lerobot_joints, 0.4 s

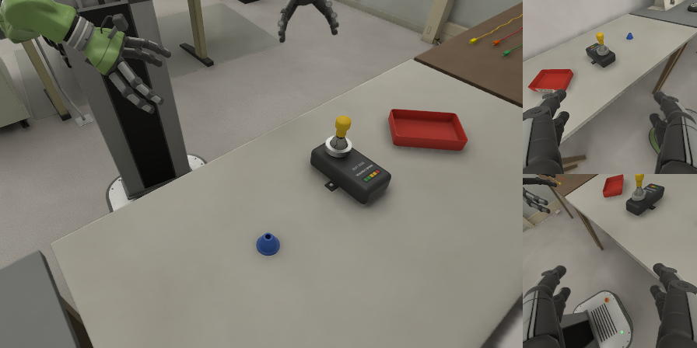R joints -15 -54 55 114 72 -107 90, 313 26 957, 19 69 -70, 87 -45 -22, 125, tips 18 -71 147, 18 71 147, -18 71 147, -18 -71 147. L joints 88 -42 88 55 118 -152 48, 274 454 958, 74 -33 -59, -50 -85 -15, 126, tips 18 71 147, 18 -71 147, -18 -71 147, -18 71 147. Torso joints 716. Base. Camera 1012 -98 1354, -61 33 -72, 49 87 -1
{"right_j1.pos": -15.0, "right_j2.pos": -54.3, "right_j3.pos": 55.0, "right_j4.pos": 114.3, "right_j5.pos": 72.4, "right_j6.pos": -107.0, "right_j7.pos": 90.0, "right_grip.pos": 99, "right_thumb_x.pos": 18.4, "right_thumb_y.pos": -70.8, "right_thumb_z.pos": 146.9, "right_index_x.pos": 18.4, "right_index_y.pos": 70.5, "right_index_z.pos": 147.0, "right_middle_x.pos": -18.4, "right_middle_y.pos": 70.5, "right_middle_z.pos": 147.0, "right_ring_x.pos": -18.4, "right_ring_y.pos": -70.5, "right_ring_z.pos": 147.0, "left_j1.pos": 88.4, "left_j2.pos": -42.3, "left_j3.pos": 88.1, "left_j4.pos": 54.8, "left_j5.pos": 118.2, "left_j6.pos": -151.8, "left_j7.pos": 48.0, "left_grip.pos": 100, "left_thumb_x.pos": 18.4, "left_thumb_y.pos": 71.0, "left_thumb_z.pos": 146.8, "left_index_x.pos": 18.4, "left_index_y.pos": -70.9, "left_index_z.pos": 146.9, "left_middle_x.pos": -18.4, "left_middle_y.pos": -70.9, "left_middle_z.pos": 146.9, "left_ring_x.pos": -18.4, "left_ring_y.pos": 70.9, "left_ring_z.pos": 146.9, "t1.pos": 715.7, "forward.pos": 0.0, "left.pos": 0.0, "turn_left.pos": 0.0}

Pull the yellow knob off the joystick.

{"right_j1.pos": -24.2, "right_j2.pos": -46.0, "right_j3.pos": 59.2, "right_j4.pos": 103.6, "right_j5.pos": 62.6, "right_j6.pos": -99.1, "right_j7.pos": 93.8, "right_grip.pos": 74, "right_thumb_x.pos": 18.4, "right_thumb_y.pos": -56.2, "right_thumb_z.pos": 146.9, "right_index_x.pos": 18.4, "right_index_y.pos": 51.0, "right_index_z.pos": 147.1, "right_middle_x.pos": -18.4, "right_middle_y.pos": 51.0, "right_middle_z.pos": 147.1, "right_ring_x.pos": -18.4, "right_ring_y.pos": -51.0, "right_ring_z.pos": 147.1, "left_j1.pos": 78.4, "left_j2.pos": -32.7, "left_j3.pos": 76.6, "left_j4.pos": 67.8, "left_j5.pos": 112.0, "left_j6.pos": -152.0, "left_j7.pos": 24.8, "left_grip.pos": 75, "left_thumb_x.pos": 18.4, "left_thumb_y.pos": 56.4, "left_thumb_z.pos": 146.8, "left_index_x.pos": 18.4, "left_index_y.pos": -51.4, "left_index_z.pos": 146.9, "left_middle_x.pos": -18.4, "left_middle_y.pos": -51.4, "left_middle_z.pos": 146.9, "left_ring_x.pos": -18.4, "left_ring_y.pos": 51.4, "left_ring_z.pos": 146.9, "t1.pos": 714.3, "forward.pos": 0.0, "left.pos": 0.0, "turn_left.pos": 0.0}
